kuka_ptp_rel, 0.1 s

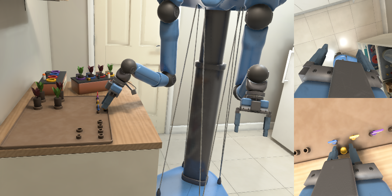R joints 20 -12 128 -18 -91 33, 387 -399 42, 27 -42 -87, -84 -54 0, 37. L joints 10 -10 136 0 -104 0, 410 273 77, 37 7 -93, 17 -99 -1, 94. Torso joints 687. Base. Camera 1378 248 495, -87 -37 -33, -41 91 5

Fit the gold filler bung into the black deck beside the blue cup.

; hold
